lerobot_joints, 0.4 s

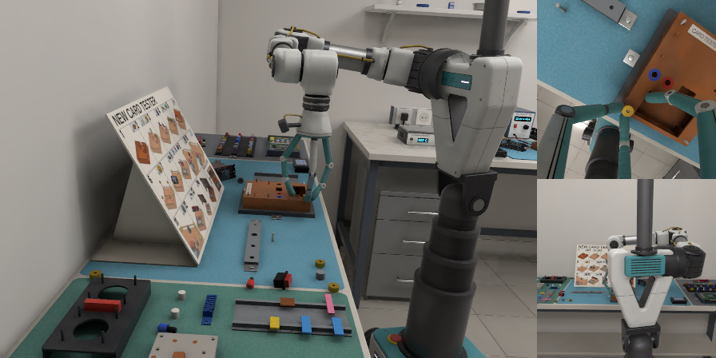R joints 102 24 -97 105 -85 84 3, 435 28 48, 0 0 -100, -20 -98 0, 27, tips 0 -11 199, 33 19 199, -11 2 199. Torso joints 291. Base. Camera 739 961 398, -21 -93 -31, -98 20 6
{"j1.pos": 102.3, "j2.pos": 23.6, "j3.pos": -96.9, "j4.pos": 105.2, "j5.pos": -84.9, "j6.pos": 84.4, "j7.pos": 2.8, "grip.pos": 16, "thumb_x.pos": 0.0, "thumb_y.pos": -10.5, "thumb_z.pos": 198.8, "index_x.pos": 33.2, "index_y.pos": 19.1, "index_z.pos": 198.7, "middle_x.pos": -10.9, "middle_y.pos": 2.5, "middle_z.pos": 199.5, "t1.pos": 290.8, "forward.pos": 0.0, "left.pos": 0.0, "turn_left.pos": 0.0}

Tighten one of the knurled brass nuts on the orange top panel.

{"j1.pos": 101.8, "j2.pos": 24.1, "j3.pos": -96.9, "j4.pos": 105.2, "j5.pos": -85.4, "j6.pos": 84.4, "j7.pos": -2.3, "grip.pos": 12, "thumb_x.pos": 0.0, "thumb_y.pos": 0.9, "thumb_z.pos": 193.9, "index_x.pos": 32.8, "index_y.pos": 18.4, "index_z.pos": 198.1, "middle_x.pos": 11.7, "middle_y.pos": -2.0, "middle_z.pos": 190.5, "t1.pos": 290.8, "forward.pos": 0.1, "left.pos": 0.1, "turn_left.pos": 0.0}
